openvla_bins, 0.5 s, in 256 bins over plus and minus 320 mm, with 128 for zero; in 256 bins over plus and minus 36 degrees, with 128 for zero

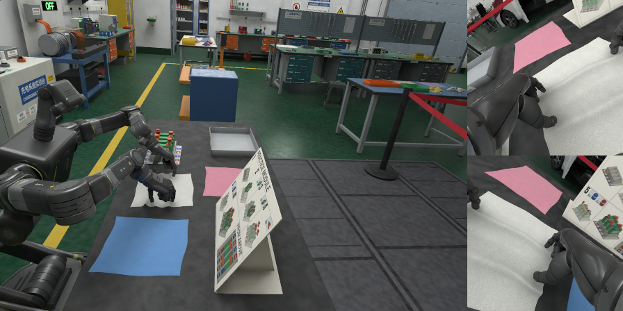R -281 173 1186, -12 81 58, 98 2 17, 41, tips 15 8 125, 15 85 125, 6 43 74, -10 40 66, -22 39 60. L -311 83 1364, -6 96 27, -99 -2 -17, 41, tips 15 -8 124, 15 -85 125, 6 -43 74, -9 -40 66, -21 -39 60. Base. Camera 1513, 8 -90 -44

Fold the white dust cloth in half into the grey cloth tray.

128 130 129 128 128 128 109 128 128 128 128 128 128 128 128 128 128 128 128 128 128 128 128 130 129 128 128 128 109 128 128 128 128 128 128 128 128 128 128 128 128 128 128 128 128 128 128
